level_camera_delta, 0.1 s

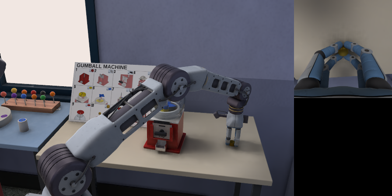R 367 712 1103, 0 100 0, 27 0 96, 2, tips 18 -8 147, 18 10 147, -18 9 147, -18 -9 147. Base. Camera 728, -1 41 91, 100 1 0

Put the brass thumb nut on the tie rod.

R499487500500499500498t500526485i500465477m500466477r500534477 B500500500
